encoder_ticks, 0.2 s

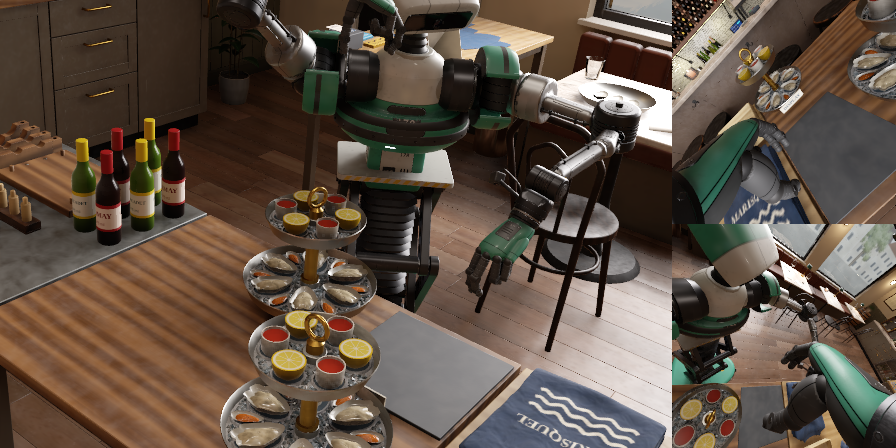R joints 145 38 -105 74 -18 103 122, 358 -126 610, -1 -1 -100, -37 93 -1, 79, tips 15 0 124, 23 93 125, 6 93 125, -10 40 66, -22 39 60. L joints 95 52 -98 95 96 -48 -9, 542 144 220, -1 0 -100, -65 76 1, 50, tips 15 -14 125, 24 -79 125, 6 -79 125, -10 -40 66, -21 -39 60. Torso joints 322. Base. Camera 1949 -236 1061, -88 5 -46, 0 100 9
3701,2478,856,2893,1839,3219,3434,79,15,0,124,23,93,125,6,93,125,-10,40,66,-22,39,60,3134,2639,937,3131,3143,1502,1951,50,15,-14,125,24,-79,125,6,-79,125,-10,-40,66,-21,-39,60,322,0,0,2048

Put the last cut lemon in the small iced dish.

done
